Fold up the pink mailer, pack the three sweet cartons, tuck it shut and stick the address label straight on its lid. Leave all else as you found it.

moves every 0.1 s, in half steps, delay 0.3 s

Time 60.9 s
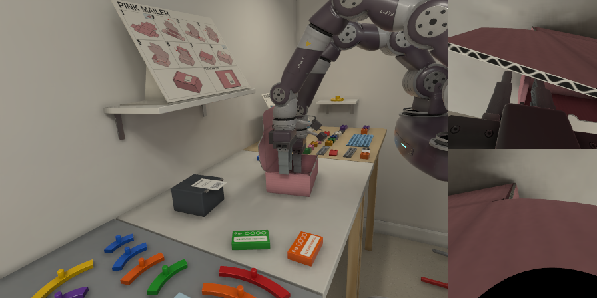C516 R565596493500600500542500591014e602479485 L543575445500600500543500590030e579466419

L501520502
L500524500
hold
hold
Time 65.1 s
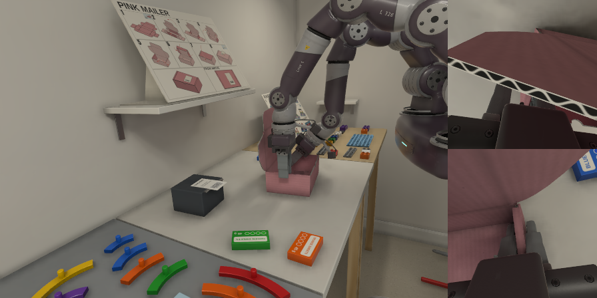C516 R557590497442575531543496590014e605478478 L543577445500600501544499590029e578467419

R499526498500500497500
R499528498
R497528500
R497528500
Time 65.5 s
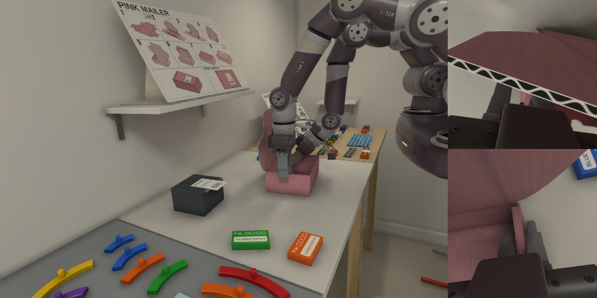C516 R557591497442575531544497590015e604479478 L543577445500600501544499590029e578467419

hold
R497526500
R496526501
hold
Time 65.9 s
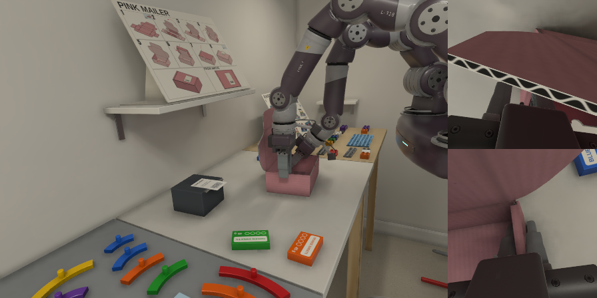C516 R557592497443577530544498590014e604479478 L543577445500600501544499590029e578467419

hold
hold
R496516501
R496506501505500504512
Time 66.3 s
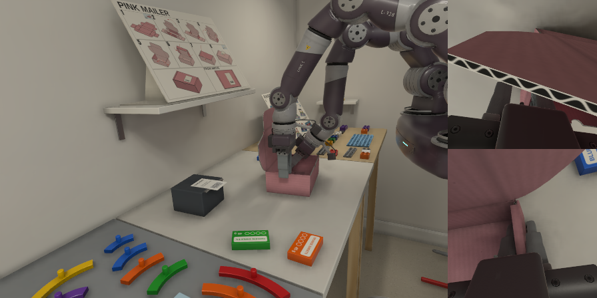C516 R557592497444577530544497590014e604479479 L543577445500600501544499590029e578468419

R497494500502500506500
R496482498497498510500 L500518497
R497474500493494510500 L500496497
R499474498486488505500 L500474493
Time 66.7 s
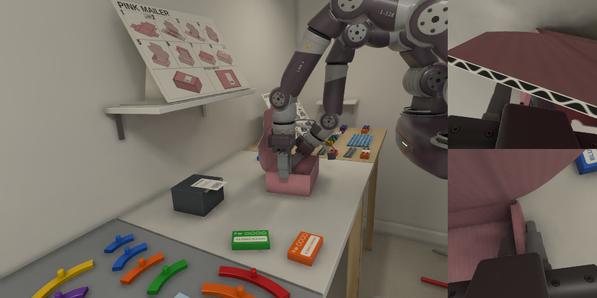C516 R557592497445578529544497590014e604479478 L543577445500600501544499590030e578467419

R506482495478490484500 L495462462498492501500
R517486493473494463500 L492468427498486501540
R518490494481498464500 L488484432498488501540
R515494497491500474500 L486498456498492501539
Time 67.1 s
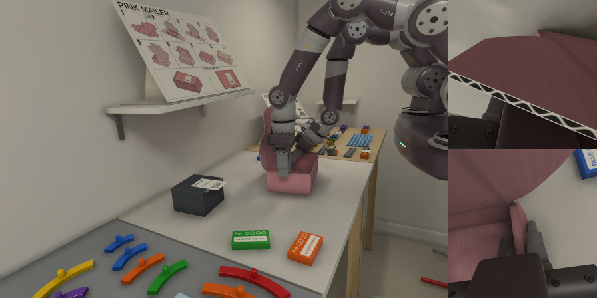C516 R556588497443579520540506592026e609473482 L542574443500600501543499590030e580464415

R510498497495502479500 L486504471500494500500
R509496496494502482500 L487504475500494500500
R511496492494500482500 L487502475
R512496489494500482500 L488502474498496501500
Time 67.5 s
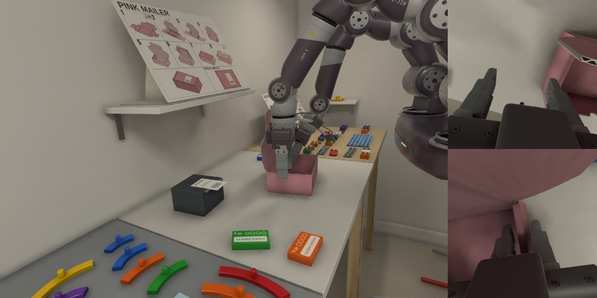C516 R559586496461592510540508591026e610469484 L540571432500600500536500593075e579462410

R516496491495502476500 L481504467498492501500
R527494490492502461500 L464510447500488500500
R531482488490502455504 L451516425500486500500
R520458490493502470500 L445518417500484500500
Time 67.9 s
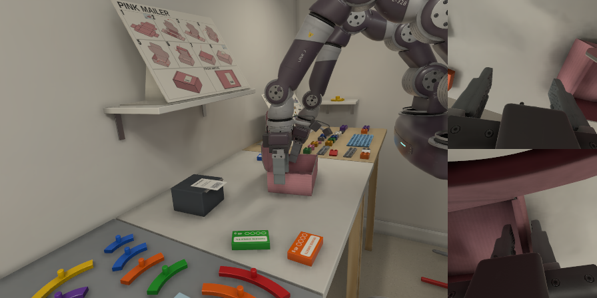C516 R561586495474596505542506591026e608467484 L537572427500600500532500595080e577462407

R510450500497500490500 L445518417498482501500
R511468515 L445516417498482501500
R512494521 L445518417498484501500
R508512514 L444522419498486501500
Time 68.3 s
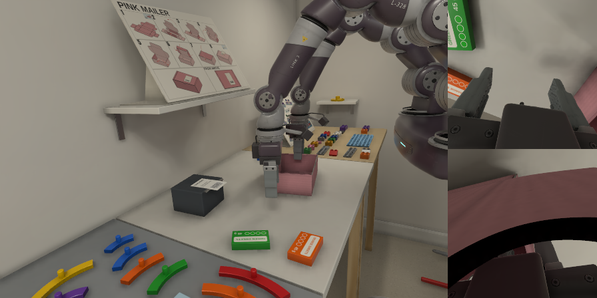C516 R566581493499600500544500590030e607466484 L526575413501600501523499597080e570466400

R502522503 L450528427500490503500
R500522500 L468534452
R502516499 L484534475498498501500
L496518491
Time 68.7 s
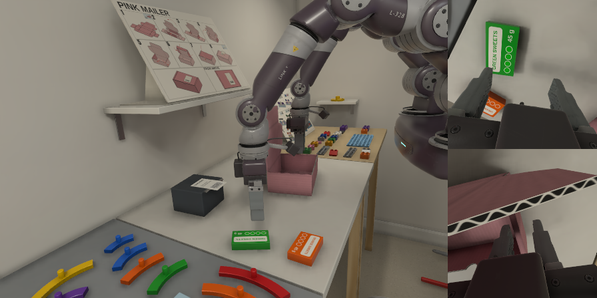C516 R567578496500600500543500590030e609464486 L514579395501600500511500599080e562473390

R504494502 L502504499
R504470502
R507458513
R516466545504500505500
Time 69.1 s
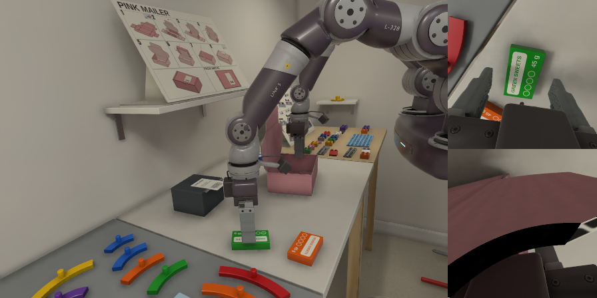C516 R567582495500600500543500590030e607466486 L509586388501600500508500600080e558479386

R523482577506500508540
R528488591504498509540
R523488594504498509538
R507494591507500510500
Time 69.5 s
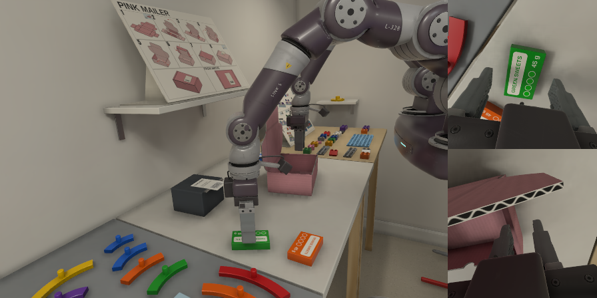C516 R569575500498600501543500590030e612462487 L509586388500600500508500600080e558479386

R485502585507500510500
R453512568507498510500
R429518552506498508500
R419522541505500506500
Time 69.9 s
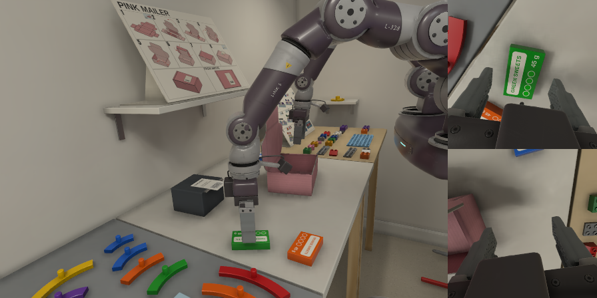C516 R572573519491600504543500590080e617461496 L509586388500600500508500600080e558479386

R418526540
R419530539
R426534534
R451536521
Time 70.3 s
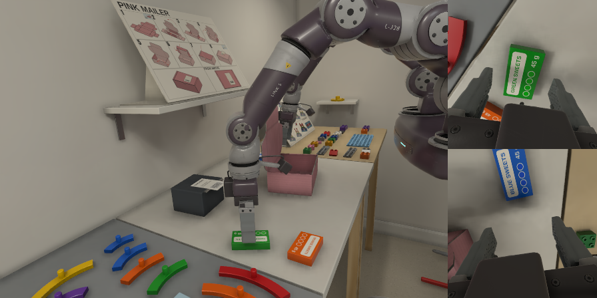C516 R559577532486599507542500591080e610469503 L509586388500600500508500600080e558479386

R475534510
R492520503
hold
hold
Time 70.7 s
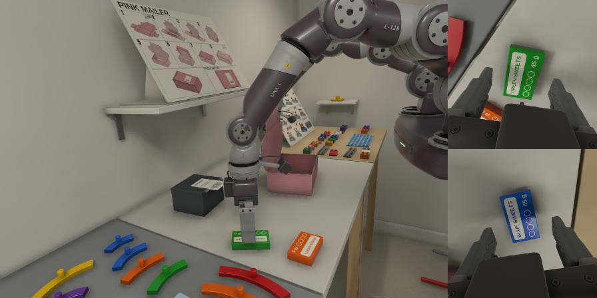C516 R544586539486599507542500591080e600485507 L509586388500600500508500600080e558479386

hold
hold
hold
R503498500 L504496499
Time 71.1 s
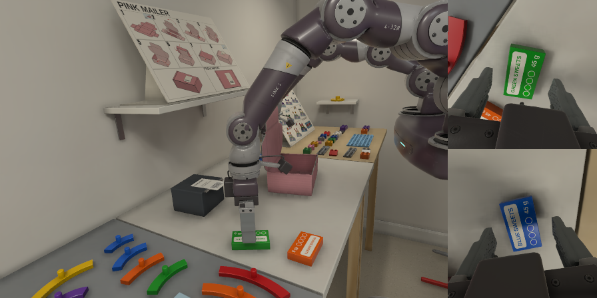C516 R543587539485599507542500591080e600486508 L509586388500600500508500600080e558479386

R506496501
L504496499
hold
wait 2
R500524497500494500500 L503524500
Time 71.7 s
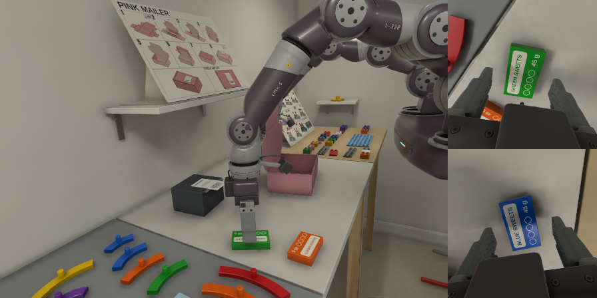C516 R543587539485599507542500591080e600485508 L510585388500600500508500600080e558479386

R501548494500490500500 L504544502
R502544496 L501540502
R502524499 L500522500
R503508500 L504510499
hold
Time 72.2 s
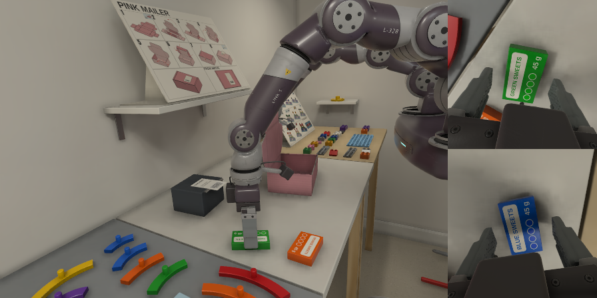C516 R543594538485599507538500592080e598490508 L510591388500600500508500600080e556484387

hold
R500498500500500500486 L500498500500502500486
hold
hold
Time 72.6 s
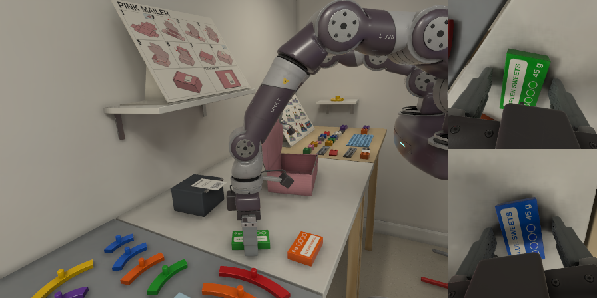C516 R544596538485599507538500592080e598491509 L510594388500600500508500600080e555484387

hold
R504498499498500501481 L503498500500498500480
hold
L503496500
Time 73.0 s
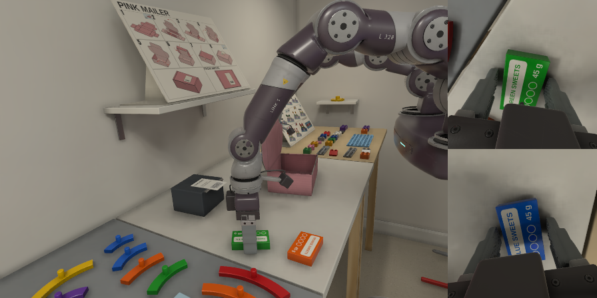C516 R543596538485599507538500592066e598491509 L510594388500600500509500600066e555485386

R502494499 L503492500
R502484499501500502497 L502482499
R503460500 L502460499
R503444500 L502446499
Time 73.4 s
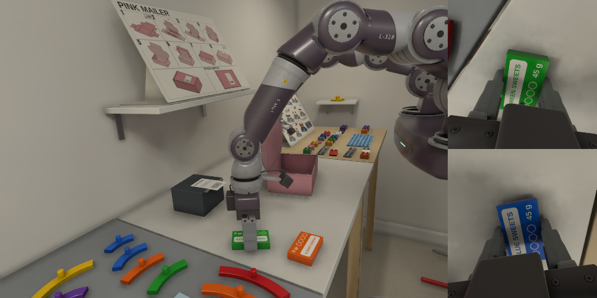C516 R544596538484599506538500592049e598491509 L510594388500600500508500600049e555485387

R503460500 L503460500
hold
R500498500
L500498500
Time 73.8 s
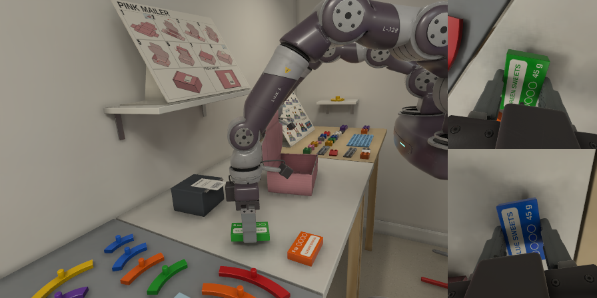C516 R543588538484598507538500592049e600485508 L510586388500600500508500600049e558479386

L504492502500502500500
L517466520501506502500
L532442541501508502500
L547448562500510500500
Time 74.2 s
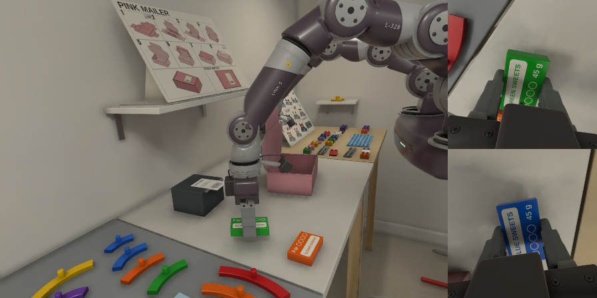C516 R543587538484598507538500592049e600485508 L510585388500600500508500600049e558479386

L559470578499510498500
L562482586499510498500
L562484586500512500500
L564484585502512499500
